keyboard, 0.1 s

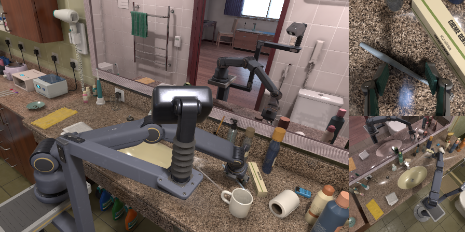R 302 663 678, 28 86 43, 84 0 -55, 61. Camera 1594, 3 49 87, 100 -6 0

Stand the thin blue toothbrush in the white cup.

> a1 x9
